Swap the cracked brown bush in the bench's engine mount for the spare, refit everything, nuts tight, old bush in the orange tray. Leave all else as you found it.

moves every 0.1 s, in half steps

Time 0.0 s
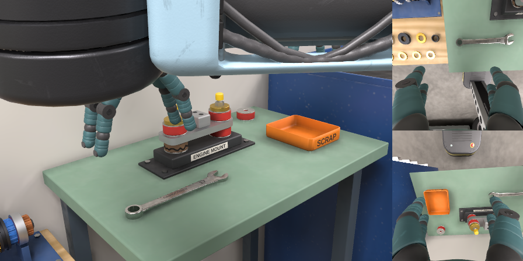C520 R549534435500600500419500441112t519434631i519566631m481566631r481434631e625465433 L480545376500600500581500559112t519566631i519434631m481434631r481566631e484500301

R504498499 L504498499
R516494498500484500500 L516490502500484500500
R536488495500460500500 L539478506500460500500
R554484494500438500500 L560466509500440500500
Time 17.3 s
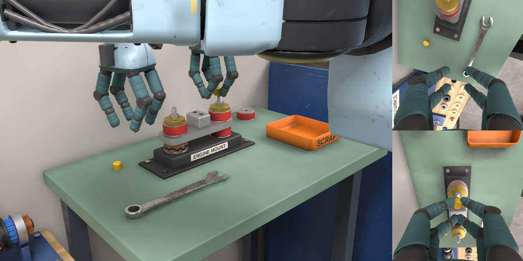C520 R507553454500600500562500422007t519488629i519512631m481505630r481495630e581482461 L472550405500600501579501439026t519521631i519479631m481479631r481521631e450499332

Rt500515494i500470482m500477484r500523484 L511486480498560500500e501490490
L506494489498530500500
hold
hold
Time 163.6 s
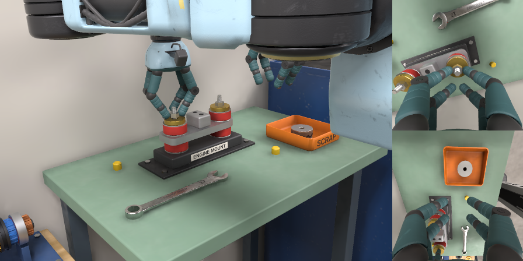C520 R539549458500600500564500423033t518475630i519524631m481525631r481475631e614483469 L485559443500600500406500465016t519516631i519484631m481490631r481511631e464502369

L502500498500508500500i500499500m500505500r500495500
L504500497500524500500t500498499i500501500m500502499r500499499
L508500499500546502500t500495498i500506498m500506497r500494497
L514500498500580502500t500493498i500509497m500508496r500492496
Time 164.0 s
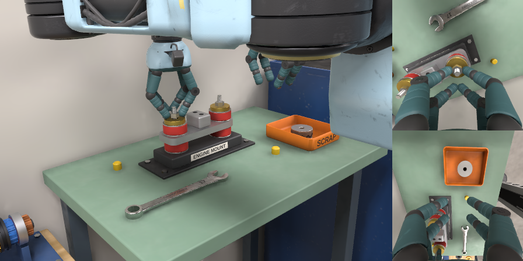C520 R539549458500600500564500423033t518475630i519524631m481525631r481475631e614483469 L486559443500600500402500479015t519515631i519484631m481494631r481507631e464502369

L518500497500608500500
Re500500500 L521500493500626500500e503494504
L521500489500632500500
L520500485500634500500
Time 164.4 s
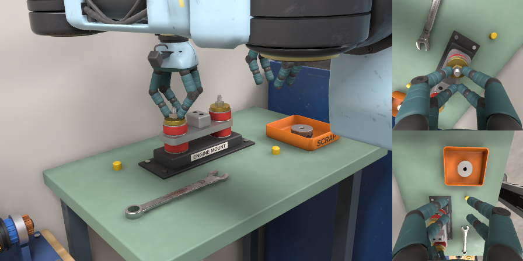C520 R539549458500600500564500423033t518475630i519524631m481525631r481475631e614483469 L489559442499600500413499549013t519514631i519485630m481494631r481506631e464501370

L515500482500634500500
L513500478500634500500
L509500476500634500500
L504500475498634500500
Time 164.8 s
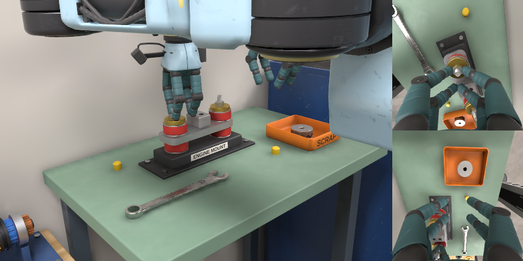C520 R539549458500600500564500423033t518475630i519524631m481525631r481475631e614483469 L491559439499600501479499598013t519514631i519485630m481494631r481506631e463501368

L500500476498634500500
L495500477498632500500
L491500477500632500500
L487500480500634500500
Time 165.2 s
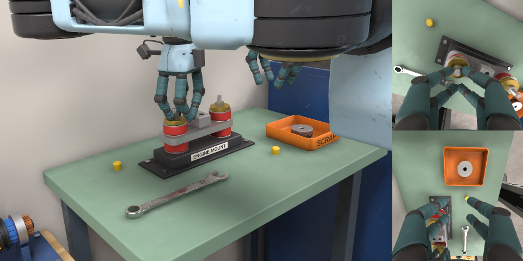C520 R539549458500600500564500423033t518475630i519524631m481525631r481475631e614483469 L491559436499600500558500582013t519514631i519485630m481494631r481506631e461502365

L483500482500634500500
L480500487498634500500
L478500491498634500500
L477500495498634500500
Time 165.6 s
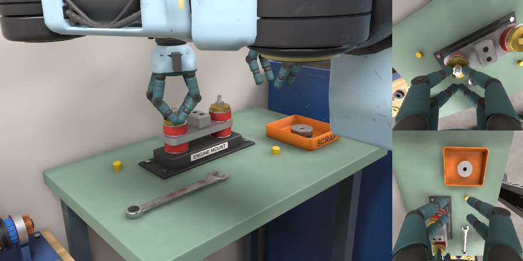C520 R539549458500600500564500423033t518475630i519524631m481525631r481475631e614483469 L488559434500600500599500511013t519514631i519485630m481494631r481506631e459502362

L478500499500634500500
L479500505500634502500
L481500509500634502500
L484500512500634502500
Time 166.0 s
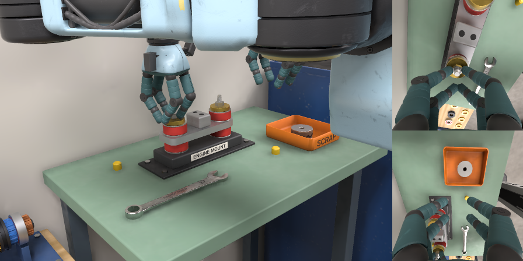C520 R539549458500600500564500423033t518475630i519524631m481525631r481475631e614483469 L484559435500600500575500434013t519514631i519485631m481494631r481506631e459502362

L488500516500634500500
L492500517500634500500e509494517
L495500519500626502500
L498500512500588502500
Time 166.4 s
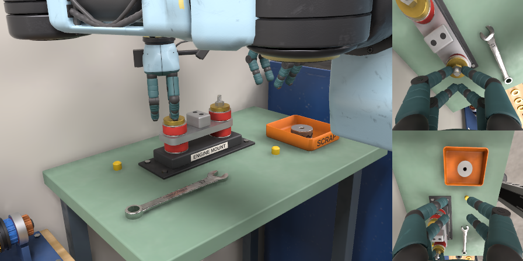C520 R539549458500600500564500423033t518475630i519524631m481525631r481475631e614483469 L482559438500600500502500400013t519514631i519484631m481494631r481506631e461502364

hold
L500500500502514500500
hold
hold
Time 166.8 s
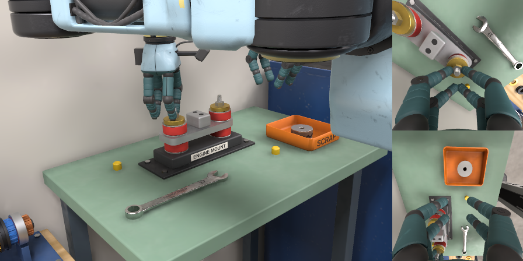C520 R539549458500600500564500423033t518475630i519524631m481525631r481475631e614483469 L482559439500600500483500402013t519514631i519484631m481494631r481506631e461501365

L500498498500498500500t499497499i501506499m500505498r500495498
L499498496500490500500t500499499i500502499m500502499r500498499
L501496490500450500500t500501500i500499500m500499500r500501500
L502498484500408500500t500503500i500497500m500497500r500503500
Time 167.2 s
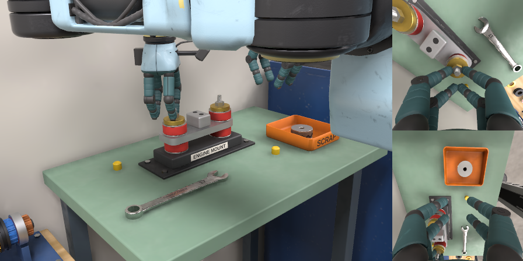C520 R539549458500600500564500423033t518475630i519524631m481525631r481475631e614483469 L482559438500600500492500400015t519515631i519484631m481493631r481507631e461501365

L505498479500380500500t500505500i500495500m500495500r500505500
L509498478500370500500t500506500i500494500m500489500r500510500
L511498480500368500500t500503500i500498500r500510500
L515498482500366500500t500500501i500501500m500492500
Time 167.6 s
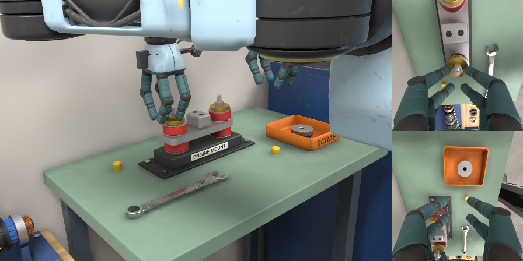C520 R539549458500600500564500423033t518475630i519524631m481525631r481475631e614483469 L483559435500600500565500424025t519520631i519479631m481485631r481515631e459502362

L518500487500366500500t500499500
L521500491502366500500
L521500495502368500500e501498506
L522498499500368500500e505496509
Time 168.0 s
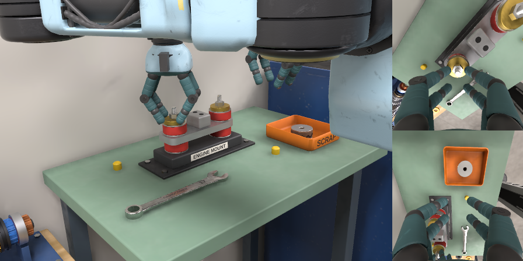C520 R539549458500600500564500423033t518475630i519524631m481525631r481475631e614483469 L487559433500600500600500497022t519519631i519481631m481481631r481519631e459502362

L521498503500366500500e508496511
L521498507500366500500e509500517
L518500512500366500500e509502517
L514500514500368500500e513502518
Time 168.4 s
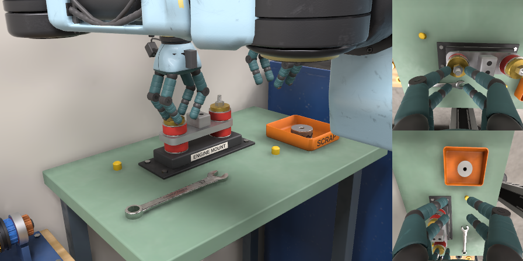C520 R539549458500600500564500423033t518475630i519524631m481525631r481475631e614483469 L490559435500600500570500572022t519519631i519481631m481481631r481519631e461501364

L511500517502368500500e513500520
L507498517502366500500e513496520
L503498518502366500500e510498515
L498498516500366500500
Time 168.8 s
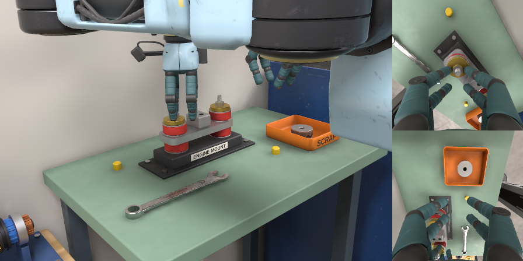C520 R539549458500600500564500423033t518475630i519524631m481525631r481475631e614483469 L492559438500600500494500600022t519519631i519481631m481481631r481519631e463501367

L492500517500368500500
L490500516500368500500
L486498512502368500500
L483498509502366500500
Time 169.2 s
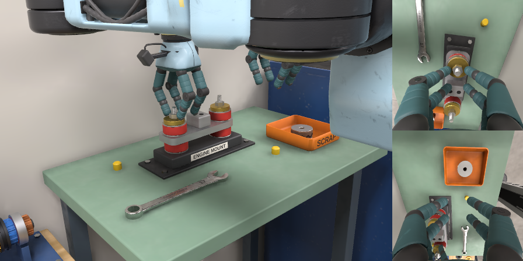C520 R539549458500600500564500423033t518475630i519524631m481525631r481475631e614483469 L490559442500600500422500563022t519519631i519481631m481481631r481519631e464501369

L480498505502366500500
L480500501500366500500
L479500497500368500500
L481500495500376500500
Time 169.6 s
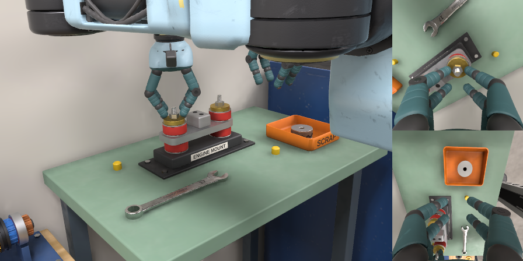C520 R539549458500600500564500423033t518475630i519524631m481525631r481475631e614483469 L486559443500600500401500484022t519519631i519481631m481481631r481519631e464501369

L487498494500414500500
L493498495500456500500
hold
hold
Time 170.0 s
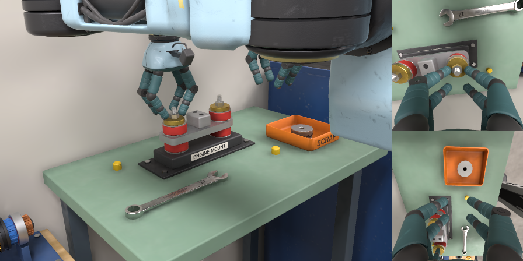C520 R539549458500600500564500423033t518475630i519524631m481525631r481475631e614483469 L484559442500600500415500448022t519519631i519481631m481481631r481519631e463501368

hold
L502500498502504500500t500496500i500504500m500504500r500496500
L504500497502506500500
L504500497500508500500t500496500i500504500m500504500r500496500
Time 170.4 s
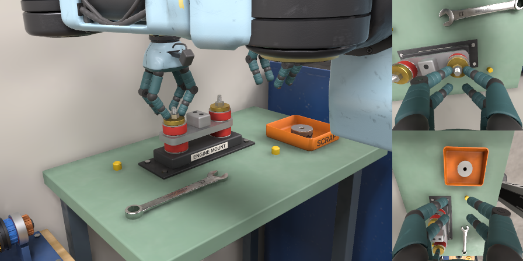C520 R539549458500600500564500423033t518475630i519524631m481525631r481475631e614483469 L485559442500600501414500450016t519516631i519484631m481484631r481516631e463502368

Lt500496500i500504500m500504500r500496500
L502500498500504500500t500496500i500499500m500504500r500496500
L500500498500504500500t500501500i500499500m500504500r500496500
L502500498500504500500m500504500r500496500
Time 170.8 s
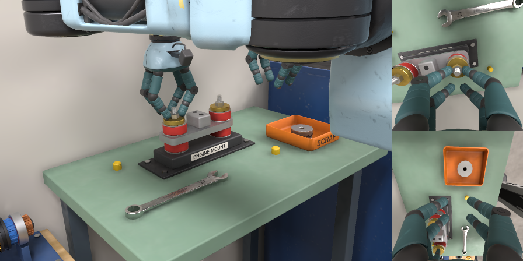C520 R539549458500600500564500423033t518475630i519524631m481525631r481475631e614483469 L485559442500600500412500452016t519515631i519483631m481488631r481512631e463501368

L502500500500504500500m500504500r500496500
L502500500500504500500m500504500r500496500
L502502498500508500500m500504500r500496500
L504502499500524500500m500504500r500496500
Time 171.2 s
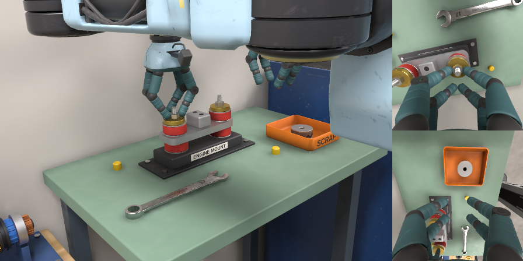C520 R539549458500600500564500423033t518475630i519524631m481525631r481475631e614483469 L485559442500600500411500455017t519516631i519483631m481492631r481508631e464502369

L508500499500546500500m500502500r500498500
L514500500500580500500t500496499i500506498m500504498r500496498
L518502499502610500500t500494498i500509497m500507496r500493496
L522500497502630500500
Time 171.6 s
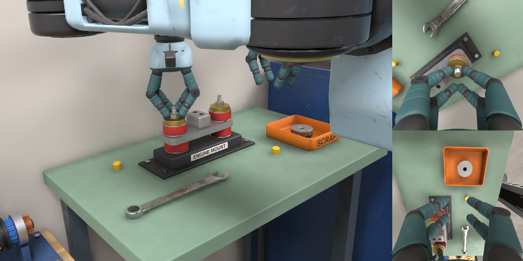C520 R539549458500600500564500423033t518475630i519524631m481525631r481475631e614483469 L487559443500600500400500507014t519515631i519484631m481494630r481506630e464502369

L521500493500636500500
L521500489500638500500
L518500485500638500500
L515500480500638500500
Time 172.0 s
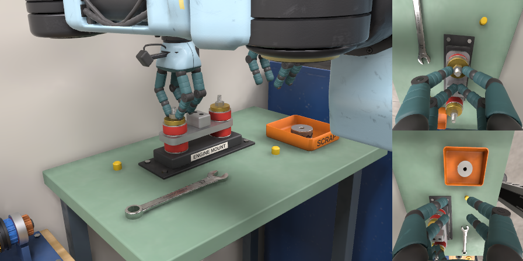C520 R539549458500600500564500423033t518475630i519524631m481525631r481475631e614483469 L491559441500600500440500580014t519515630i519485630m481494630r481506630e464502369

L511500478500638500500
L507500477500638500500e488496486
L502500475500638500500e489494483
L497500476500638500500
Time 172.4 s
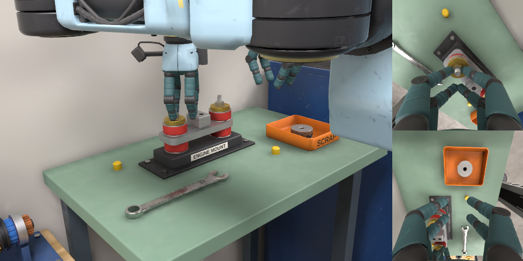C520 R539549458500600500564500423033t518475630i519524631m481525631r481475631e614483469 L492559437500600500522500598014t519515630i519485630m481494630r481506630e462501367

L493500477500636500500
L487500480500636500500
L485500482500638500500
L482500486500638500500
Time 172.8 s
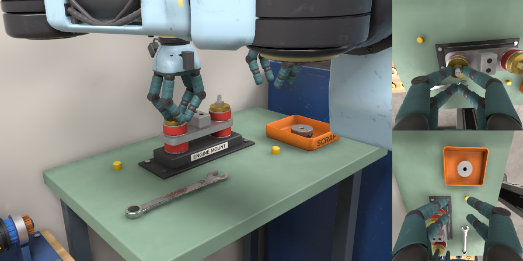C520 R539549458500600500564500423033t518475630i519524631m481525631r481475631e614483469 L489559434500600501588500547014t519515630i519485630m481494630r481506630e460501363

L480500491500638500500
L479502495500638500500
L480502501500638502500
L480500505500638502500
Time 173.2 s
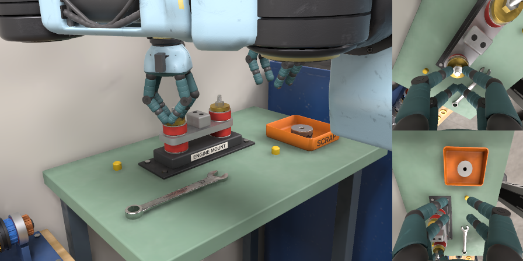C520 R539549458500600500564500423033t518475630i519524631m481525631r481475631e614483469 L485559434500600501593500464014t519515630i519485630m481494630r481506630e459502361

L481500509498638502500
L484500512498638502500
L488502516500638500500
L493502519500638500500
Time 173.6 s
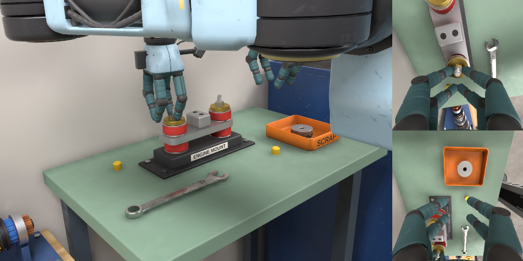C520 R539549458500600500564500423033t518475630i519524631m481525631r481475631e614483469 L483559437500600500533500406014t519515630i519485630m481494630r481506630e460502363

L497502519500630500500
L500502512500590502500
hold
hold
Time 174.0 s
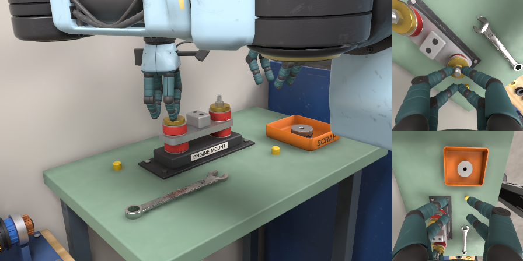C520 R539549458500600500564500423033t518475630i519524631m481525631r481475631e614483469 L482559439500600500485500401013t519515630i519485630m481494630r481506630e461502365

L500502498500502500500
hold
hold
L500500498t499497499i501506498m500505498r500495498
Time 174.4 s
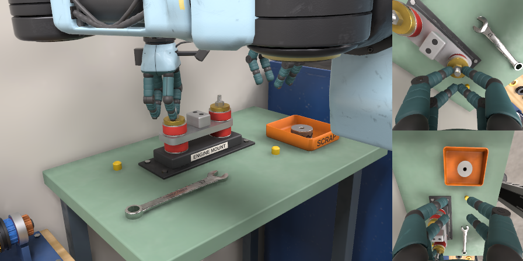C520 R539549458500600500564500423033t518475630i519524631m481525631r481475631e614483469 L482559439500600500483500401013t519515630i519485630m481494630r481506630e461502365

L499498496500490502500t500499500i500502500m500502500r500498500
L501498490500452502500t500501500i500499500m500499500r500501500
L501498482500408500500t500503500i500497500m500497500r500503500e493494491
L503498479502378500500t500505500i500495500m500496500r500504500e492492487
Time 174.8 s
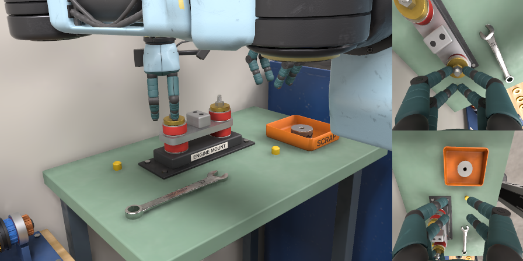C520 R539549458500600500564500423033t518475630i519524631m481525631r481475631e614483469 L482559437500600500519500402017t519516630i519483631m481492630r481508630e461502364

L507498479502370500500t500504500i500496500
L513498480500368500500t500501500i500498500m500491500r500508500
L515500482500368498500i500501500m500492500r500508500
L520500487500366498500i500501500m500493500r500507500
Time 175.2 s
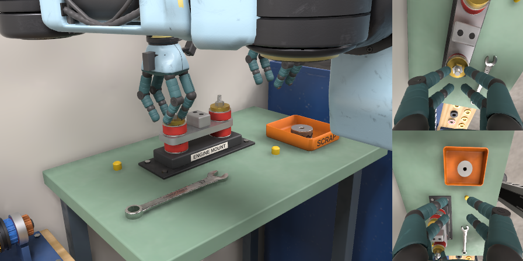C520 R539549458500600500564500423033t518475630i519524631m481525631r481475631e614483469 L485559434500600500585500447022t519519630i519481631m481484631r481515630e459501362

L521500491500366500500m500496500
L521498495500366500500t500500501r500503501
L522498499500368500500
L521498503500368500500
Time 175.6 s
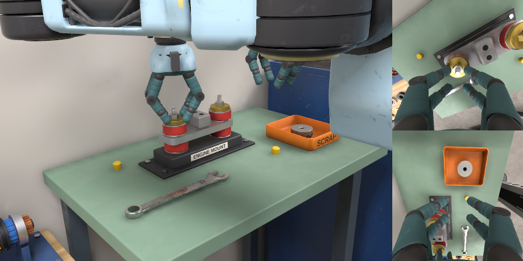C520 R539549458500600500564500423033t518475630i519524631m481525631r481475631e614483469 L488559434500600500596500528021t519519631i519481631m481482631r481519631e459502362

L519500507500368500500
L518500512502366500500e509496517
L514498514502366500500e513494518
L511498517500366500500
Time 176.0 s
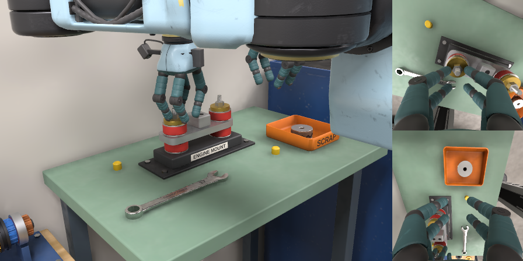C520 R539549458500600500564500423033t518475630i519524631m481525631r481475631e614483469 L491559436500600500544500590022t519519631i519481631m481482631r481519631e461501365

L507500517500368500500
L503500518500368500500
L499500518502368500500
L492498517502366500500
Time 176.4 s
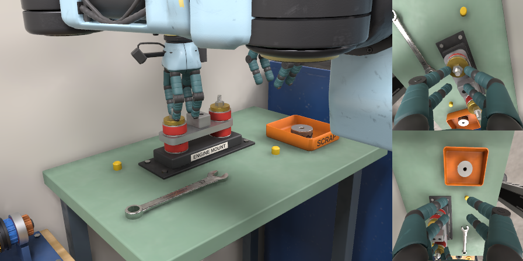C520 R539549458500600500564500423033t518475630i519524631m481525631r481475631e614483469 L491559440500600500464500593022t519519631i519481631m481482631r481519631e463501368

L488498516500366500500
L486498512500368500500
L483500509500368500500
L482500505502368500500
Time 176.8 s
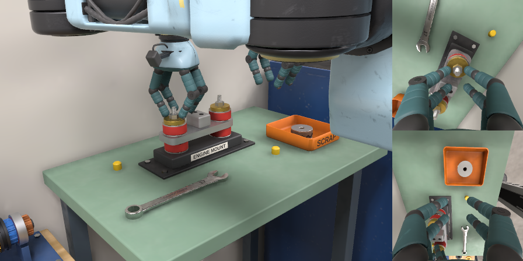C520 R539549458500600500564500423033t518475630i519524631m481525631r481475631e614483469 L489559443500600500407500536022t519519631i519481631m481482631r481519631e464501370

L480498501502368500500
L479498497502366500500
L481498493500374500500e495494495
L487500494500414500500
